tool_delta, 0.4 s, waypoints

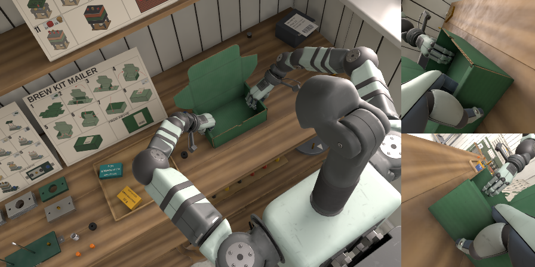R 68 1161 799, -17 98 -3, -85 -17 -50, 5, tips 12 33 104, 18 50 105, 3 51 104, -11 50 102. L -122 1144 691, -11 98 18, -87 0 -50, 5, tips 12 -27 105, 17 -44 106, 4 -45 105, -10 -44 103. Base. Camera 2030, -11 85 51, 99 13 0

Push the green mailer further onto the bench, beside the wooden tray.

R501500499500500500496t501513495i499489496m500497499r501496498 L501500498500500500495t501482494i499512495m499504498r501506497 B500500500
